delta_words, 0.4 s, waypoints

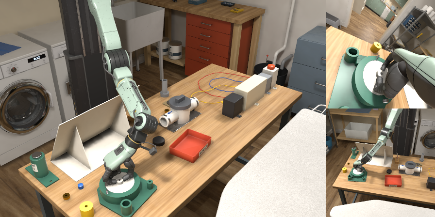R -183 925 949, -3 100 -1, -91 -3 -41, 10, tips 23 35 129, 24 74 130, 8 54 76, -13 52 67. Base. Camera 1819, -1 53 85, 100 1 0

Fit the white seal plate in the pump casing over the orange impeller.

R right 0 ccw 1 open 3t500498500i500502501m500500500r500500500 B500500500
